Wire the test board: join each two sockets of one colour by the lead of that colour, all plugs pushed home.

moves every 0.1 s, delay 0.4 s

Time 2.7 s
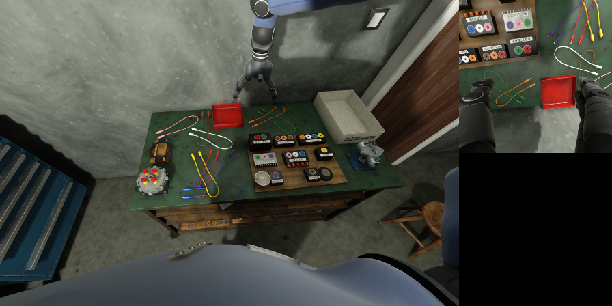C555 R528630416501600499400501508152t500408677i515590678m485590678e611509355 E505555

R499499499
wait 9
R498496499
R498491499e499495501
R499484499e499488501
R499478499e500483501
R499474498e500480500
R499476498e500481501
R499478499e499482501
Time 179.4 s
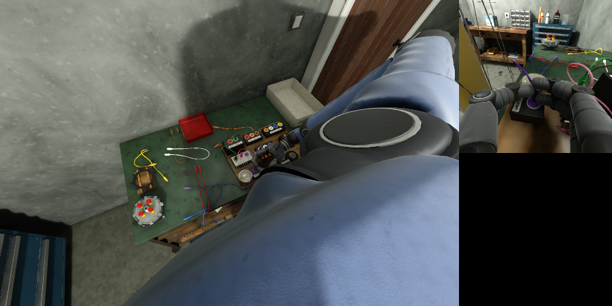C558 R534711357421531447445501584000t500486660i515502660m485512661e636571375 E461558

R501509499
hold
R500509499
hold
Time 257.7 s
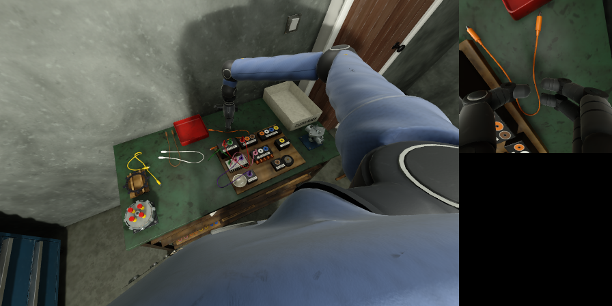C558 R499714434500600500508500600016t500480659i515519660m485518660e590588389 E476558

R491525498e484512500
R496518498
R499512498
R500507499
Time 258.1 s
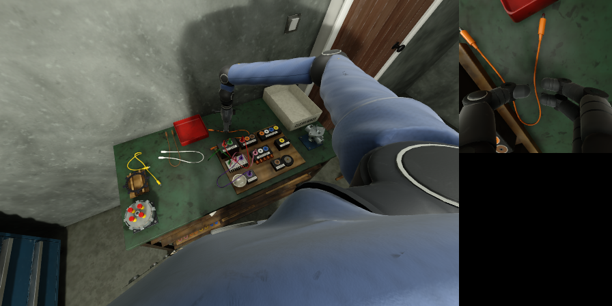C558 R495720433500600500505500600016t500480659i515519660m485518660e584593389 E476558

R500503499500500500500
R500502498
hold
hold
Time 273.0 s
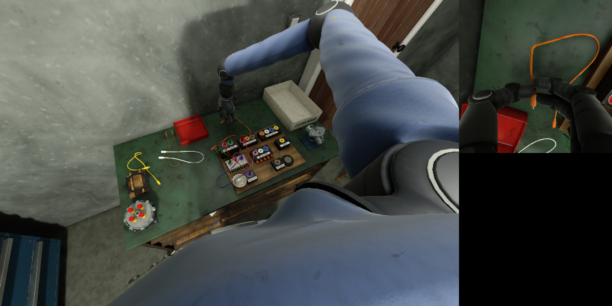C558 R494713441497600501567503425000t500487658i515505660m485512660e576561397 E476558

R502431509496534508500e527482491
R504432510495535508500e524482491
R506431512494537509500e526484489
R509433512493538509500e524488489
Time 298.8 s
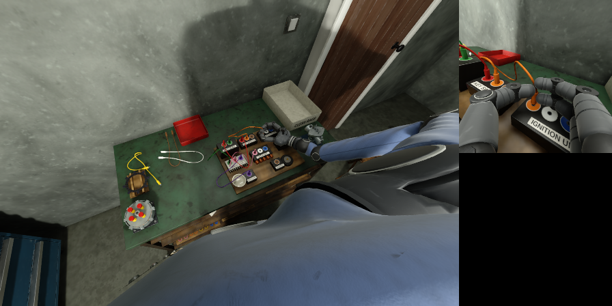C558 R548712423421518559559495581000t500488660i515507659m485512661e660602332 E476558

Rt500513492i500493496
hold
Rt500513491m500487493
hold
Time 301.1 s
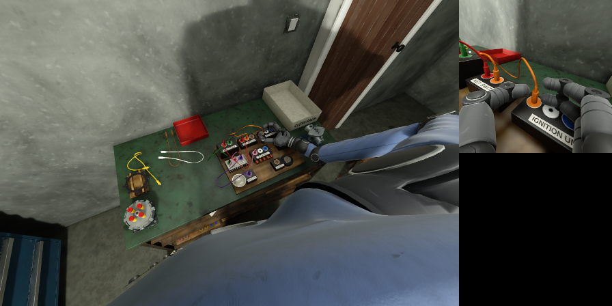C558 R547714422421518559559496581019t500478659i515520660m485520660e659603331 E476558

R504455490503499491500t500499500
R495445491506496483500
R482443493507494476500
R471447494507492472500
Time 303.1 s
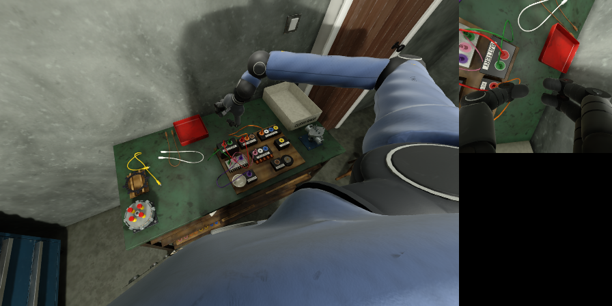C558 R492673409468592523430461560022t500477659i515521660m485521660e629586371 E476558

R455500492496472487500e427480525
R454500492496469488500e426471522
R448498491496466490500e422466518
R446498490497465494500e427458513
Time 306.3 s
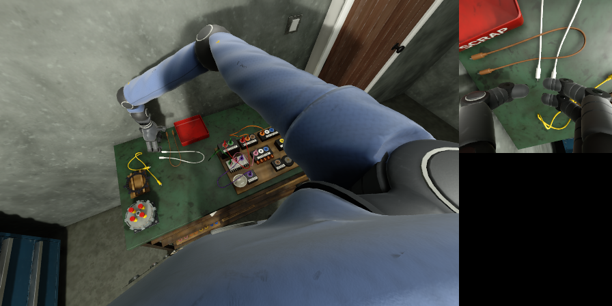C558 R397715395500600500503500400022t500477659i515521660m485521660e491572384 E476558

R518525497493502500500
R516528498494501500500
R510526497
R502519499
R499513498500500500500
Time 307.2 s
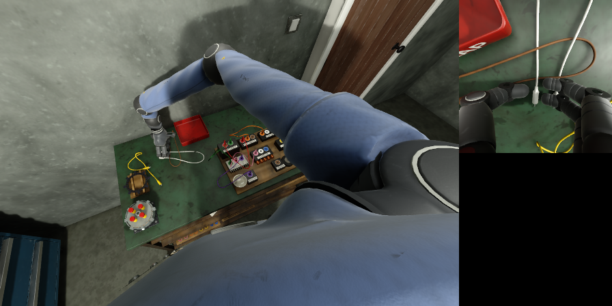C558 R405731393500599490501490401022t500477659i515521660m485521660e495584383 E476558

hold
Rt500499501
Rt500505501i500495500m500495500
hold
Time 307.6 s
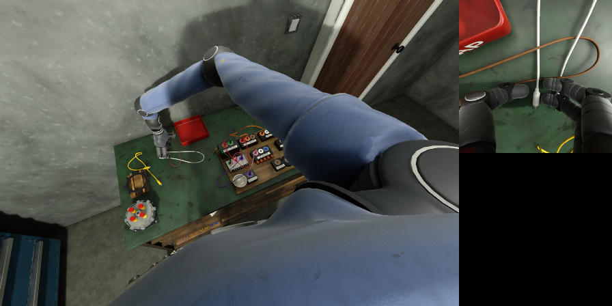C558 R404732394500599490500490401022t500477658i515522660m485521660e494586383 E476558

Ri500499500m500495500
Rt500503500m500495500
Rt500503500i500501500m500495500
Rm500496500
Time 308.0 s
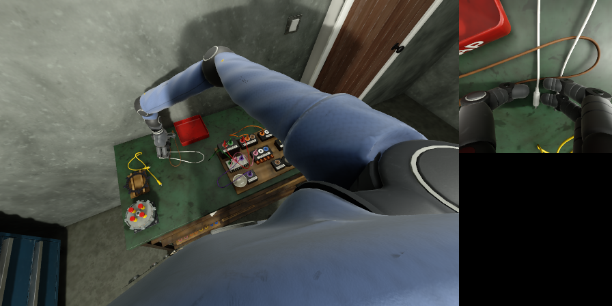C558 R404732394500599490500490401021t500478658i515522660m485520660e494586383 E476558

Rt500503500m500502500
Rt500503500m500503501
Rt500503500
Rt500503500
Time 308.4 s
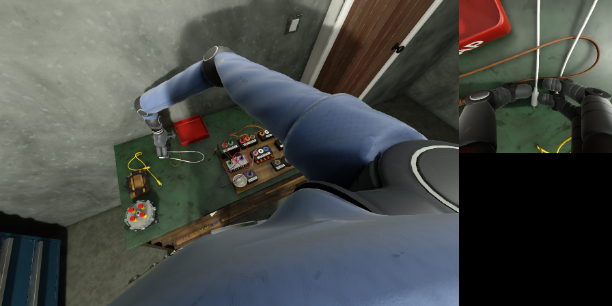C558 R404732394500599489500489401012t500483658i515521660m485513659e494586383 E476558

Rt500503500
Rt500503500
Rt500498500
Rt500502498i500496499m500496499
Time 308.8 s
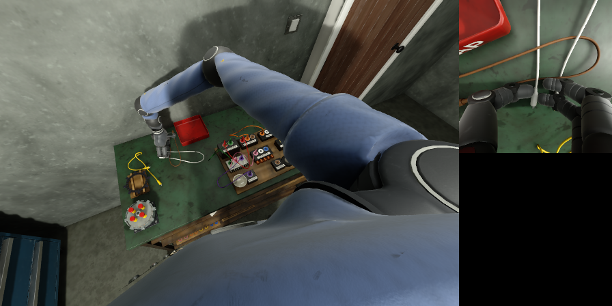C558 R404732394500599489500489401009t500486658i515521660m485515659e494586383 E476558

Rt500506495i500493497m500493497
Rt500510494i500490496m500490496
hold
Rt500509494
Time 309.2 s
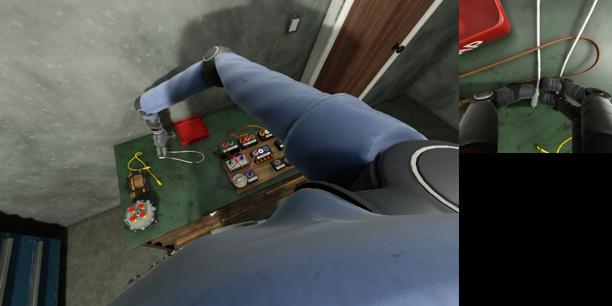C558 R404732394500599489500489401008t500488658i515521660m485515660e494586383 E476558

Rt500510494i500496499m500491497
hold
hold
hold
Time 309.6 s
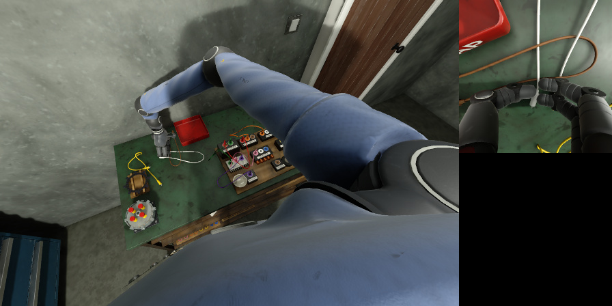C558 R404732394499599489500489401001t500490657i515514657m485513658e494586383 E476558

hold
R501500502504500499500
R500499505506500499500
R500501505508500499500
R500503502508500500500t500510494i500496499m500490497
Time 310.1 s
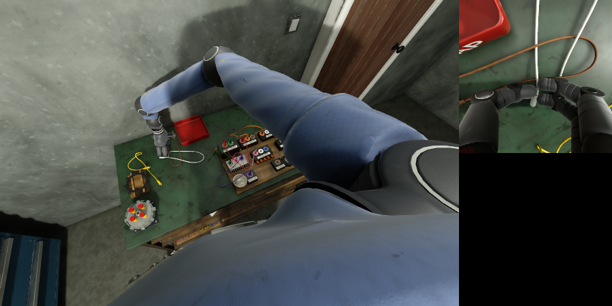C558 R404732394499599489500489401000t500490658i515513657m485513658e494586383 E476558

R500503500505500500500e495500498
hold
R500499500
R500495500t500507496i500498500m500491497
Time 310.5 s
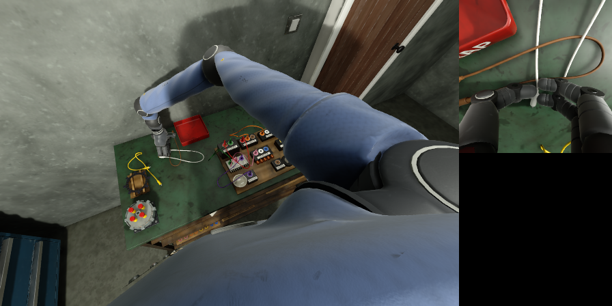C558 R404732396500600496500496400000t500490658i515513657m485513658e494585383 E476558

R500492500t500505497i500499500m500492497
R500487499t500503498i500501500m500494498
R500478497t500502499i500502501m500495499
R501468495
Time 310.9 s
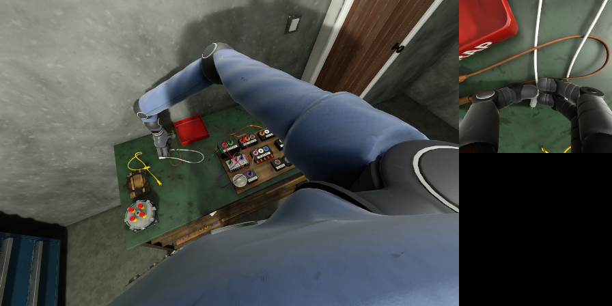C558 R404732397500600500500500400000t500492657i515512657m485513659e493583383 E476558

R505456489
R510449481e517466513
R513448473e518465512
R516450468e517469510
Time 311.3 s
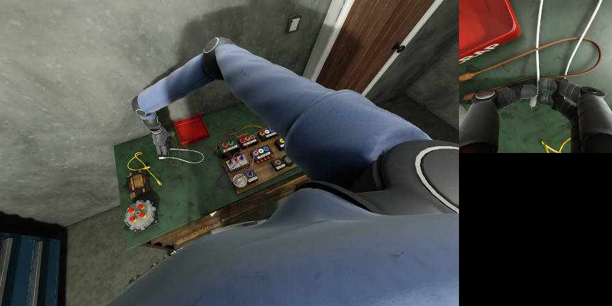C558 R405727396500600500500500400000t500491658i515514659m485513660e496579384 E476558

R517451465e518471508
R517453463e516472507
R517454465
R516451466
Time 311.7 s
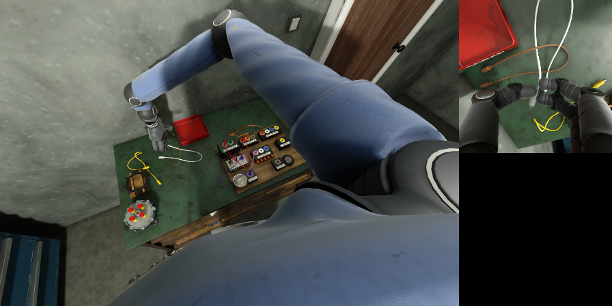C558 R409706389499600501500501400000t500490659i515514659m485513661e504564391 E476558

R514447472
R511445476e511465501
R508441482e509462499
R505440487e509464498
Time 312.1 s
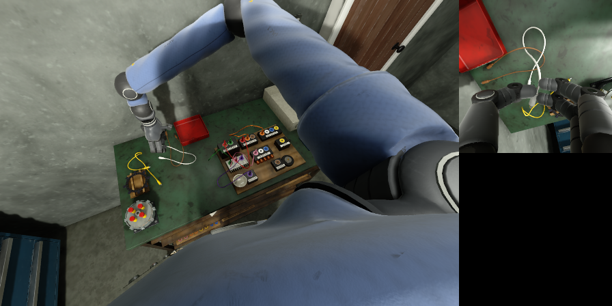C558 R417685374499600501500501400000t500490659i515514659m485513661e512550394 E476558

R502439492e510463497
R500439495e508464495
R499438498e508463494
R498438498499500499500e508464493
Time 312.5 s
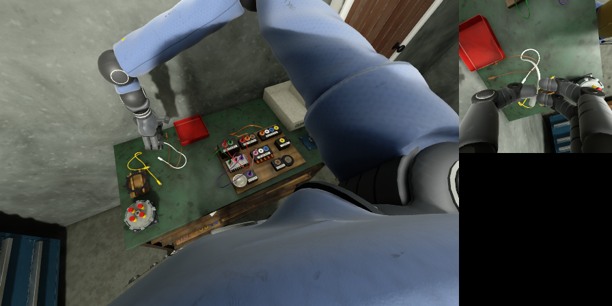C558 R422661365499600501500501400000t500490659i515514659m485513661e518535395 E476558

R498437498e507464491
R499439498e507465490
R498438498e507465489
R499438499e507466488
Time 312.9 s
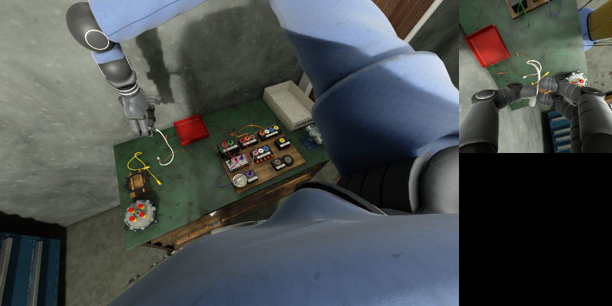C558 R423634363499600501500501400000t500490659i515514659m485512661e523518393 E476558

R499438499e507466487
R499439498e505467486
R499445498e504462482
R498450498t500504497i500499500m500495498e505456477
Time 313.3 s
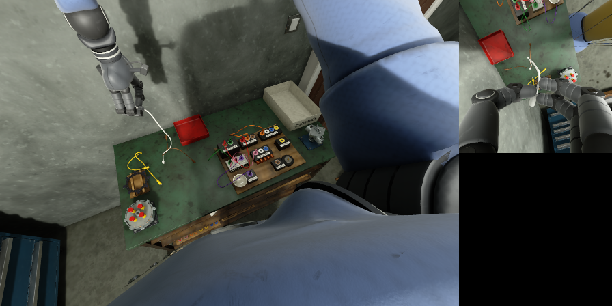C558 R423607363499600501500501400000t500490659i515514659m485512661e527501389 E476558

R499460498e504460476
R499470498t500505496i500498499e504467479
R499481498t500506496m500494497e503479486
Re501494496
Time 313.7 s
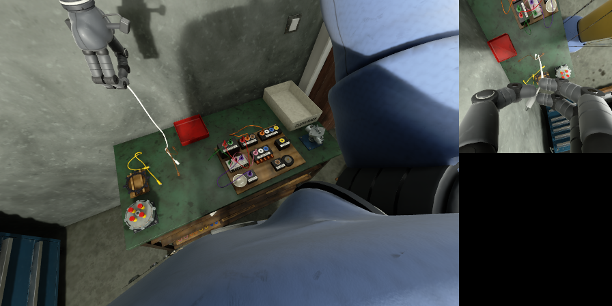C558 R423581363499600500500500400000t500490659i515514659m485512661e530484381 E476558

hold
Rt500507495i500498499m500493496
hold
Rt500508495i500498499m500492496
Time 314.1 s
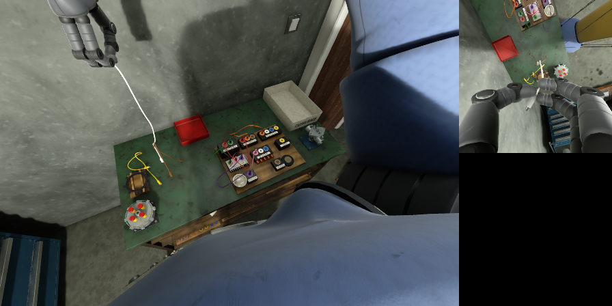C558 R423568363500600500500500400000t500490659i515513658m485512661e532469373 E476558

hold
R499498496t500509494i500498499m500491495
hold
Rt500510493i500498499m500489495
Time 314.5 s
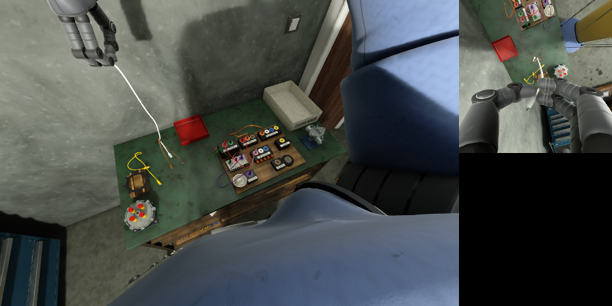C558 R423568363500600500500500400000t500490659i515511658m485512660e532469372 E476558

R499499498
hold
Rt500511492i500498499m500487494
hold
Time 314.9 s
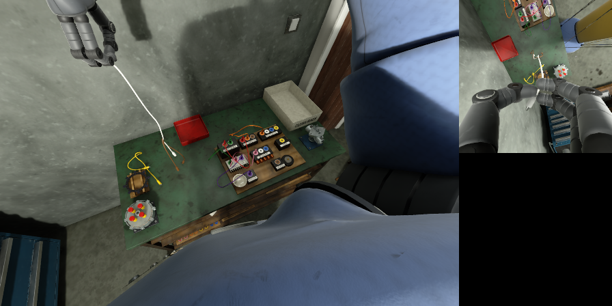C558 R423568363500600500500500400000t500491659i515510657m485513661e532469372 E476558

hold
hold
hold
hold
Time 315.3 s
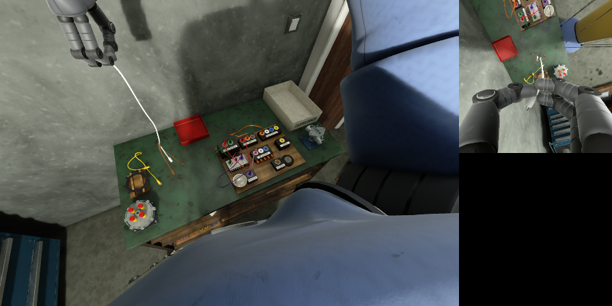C558 R423568363500600500500500400000t500491659i515508656m485513661e532469372 E476558

hold
hold
hold
hold
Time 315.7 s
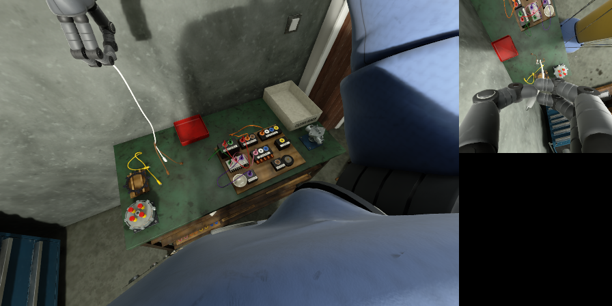C558 R423568363500600500500500400000t500492659i515507656m485513661e532469372 E476558

hold
hold
hold
hold
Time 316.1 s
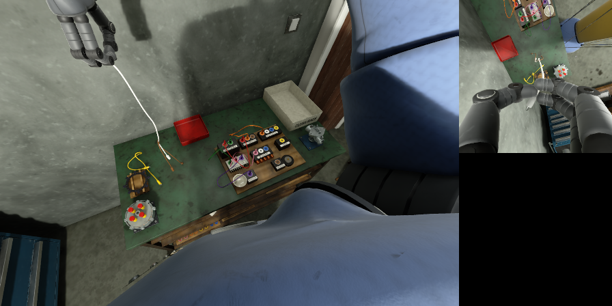C558 R423568363500600500500500400000t500492659i515507656m485513661e532469372 E476558

Rt500512492i500499500m500486493
hold
hold
hold
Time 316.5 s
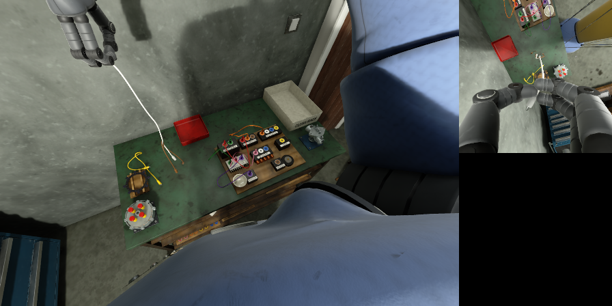C558 R423568363500600500500500400000t500492659i515507656m485513661e532469372 E476558

hold
hold
hold
hold
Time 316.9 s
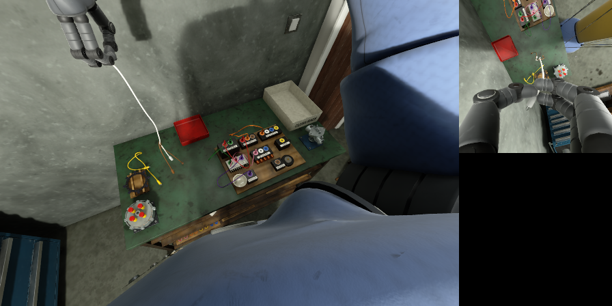C558 R423568363500600500500500400000t500492659i515507656m485513661e532469372 E476558

hold
hold
hold
hold
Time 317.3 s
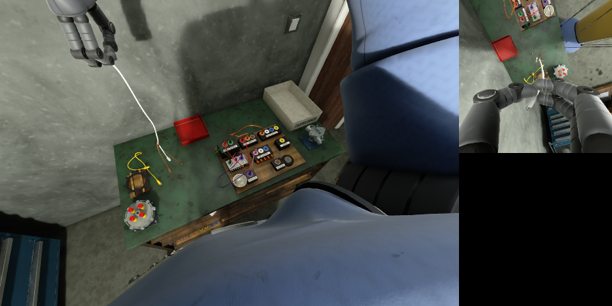C558 R423568363500600500500500400000t500492659i515507656m485513661e532469372 E476558

hold
hold
hold
hold
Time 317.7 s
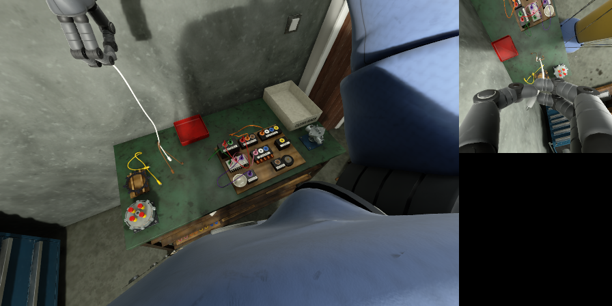C558 R423568363500600500500500400000t500492659i515507656m485513661e532469372 E476558

hold
hold
hold
R497485500e500482486
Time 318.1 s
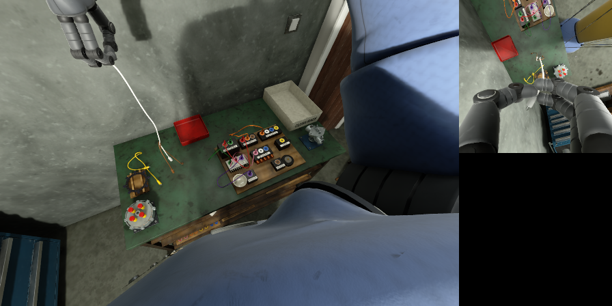C558 R423568363500600500500500400000t500492659i515507656m485513661e532469372 E476558

R495470503e500462470
R493458504e499451458
R492452505e497457458
R491450508e494463459
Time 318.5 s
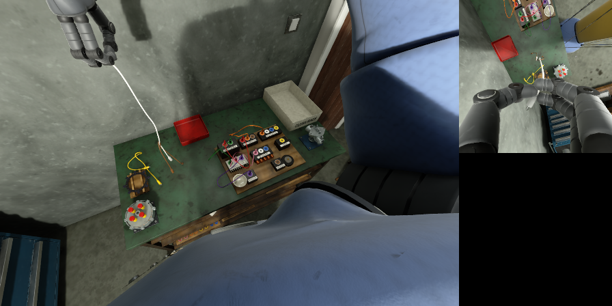C558 R423568363500600500500500400000t500492659i515507656m485513661e532469372 E476558

R492453511e491469462
R491453513e487476468
R490453514e483482472
R489456512e480486473
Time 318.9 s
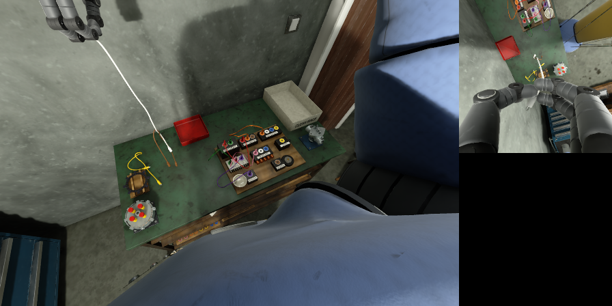C558 R420551365500600500500500400000t500492659i515507656m485513661e531450355 E476558

R490460510501499500500e478489473
R492468507e480492479
R495477504e484495485
R498489501
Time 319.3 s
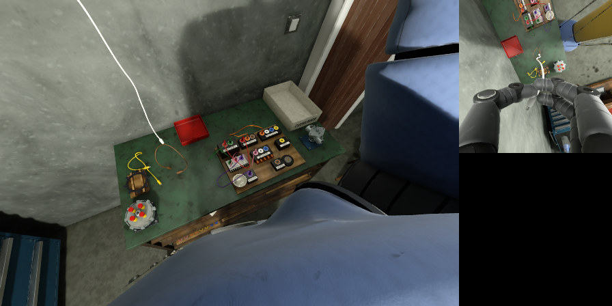C558 R417533371500600500500500400000t500492659i515507656m485513661e526438340 E476558

hold
hold
hold
R498499497
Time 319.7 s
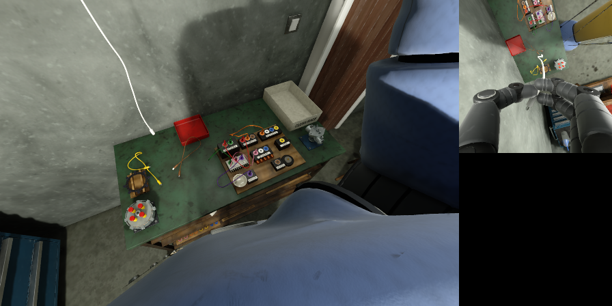C558 R413517376500600500500500400000t500492659i515507656m485513661e519433330 E476558

hold
hold
hold
hold
